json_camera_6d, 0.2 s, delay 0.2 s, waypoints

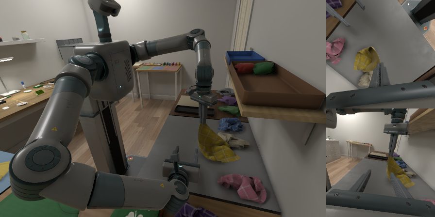R 104 188 689, 28 -25 93, 96 8 -27, 72. L 210 67 821, 10 87 48, -62 -33 71, 2. Camera 1377, -5 -89 -46
{"right": {"position": [0.104, 0.188, 0.689], "rotation": [0.002, -0.964, -0.265, 0.959, 0.076, -0.271], "gripper": 0.072}, "left": {"position": [0.210, 0.067, 0.821], "rotation": [-0.776, 0.373, -0.508, -0.623, -0.326, 0.712], "gripper": 0.002}}

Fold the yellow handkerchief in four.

{"right": {"position": [0.105, 0.188, 0.689], "rotation": [0.006, -0.967, -0.253, 0.959, 0.077, -0.271], "gripper": 0.072}, "left": {"position": [0.181, -0.016, 0.810], "rotation": [-0.575, 0.414, -0.706, -0.816, -0.223, 0.533], "gripper": 0.002}}
